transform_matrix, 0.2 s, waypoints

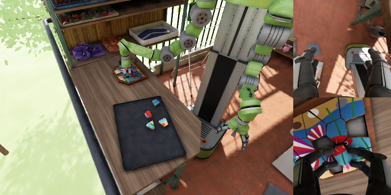R 395 -559 30, 0 0 -100, 61 79 0, 28, tips 19 -25 130, 18 19 131, -18 26 131, -18 -19 131. L 396 290 39, 0 0 -100, 0 -100 0, 126, tips 18 74 147, 18 -74 147, -18 -74 147, -18 74 147. Base. Camera 1077 291 872, -51 -48 -72, -68 73 -1
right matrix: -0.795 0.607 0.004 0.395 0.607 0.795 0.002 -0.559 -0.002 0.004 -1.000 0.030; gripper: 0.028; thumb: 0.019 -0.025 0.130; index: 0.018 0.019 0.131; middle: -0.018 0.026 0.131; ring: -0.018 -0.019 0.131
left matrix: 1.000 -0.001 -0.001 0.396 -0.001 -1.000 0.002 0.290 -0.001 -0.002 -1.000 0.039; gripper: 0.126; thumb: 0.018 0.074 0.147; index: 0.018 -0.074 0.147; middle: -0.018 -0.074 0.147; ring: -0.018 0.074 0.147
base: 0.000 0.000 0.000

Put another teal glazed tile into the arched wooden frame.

right matrix: -0.779 0.628 0.003 0.395 0.628 0.779 0.003 -0.558 -0.001 0.004 -1.000 0.030; gripper: 0.013; thumb: 0.019 -0.016 0.126; index: 0.018 0.006 0.124; middle: -0.018 0.012 0.125; ring: -0.018 -0.006 0.124
left matrix: 1.000 -0.001 -0.002 0.396 -0.001 -1.000 0.001 0.290 -0.002 -0.001 -1.000 0.039
